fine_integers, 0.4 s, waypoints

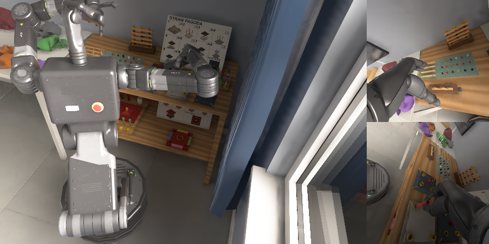R 271 -417 870, 0 0 -100, 64 77 0, 1, tips 15 35 125, 16 57 126, 6 45 65, -10 42 58, -21 41 52. L 500 -61 1050, 0 0 -100, -100 0 0, 96, tips 15 12 123, 21 -106 124, 4 -106 125, -13 -107 122, -28 -104 102. Base. Camera -952 -215 1757, 69 -17 -70, -17 -98 8
27089,-41676,87032,-10688,-29510,-13,82,1502,3484,12464,1591,5669,12568,634,4463,6494,-1027,4161,5807,-2136,4081,5235,49978,-6135,105000,-22217,22210,34,9600,1507,1199,12309,2108,-10567,12423,399,-10622,12529,-1253,-10687,12155,-2814,-10439,10221,0,0,0

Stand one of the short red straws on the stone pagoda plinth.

27109,-41556,85526,-10681,-29512,-14,0,1601,4395,12167,1702,4789,12280,630,4454,6469,-957,4115,5862,-2097,4087,5227,49994,-6130,104992,-22220,22211,39,9600,1507,1197,12309,2108,-10567,12423,399,-10622,12529,-1253,-10687,12155,-2814,-10439,10221,-13,-4,2
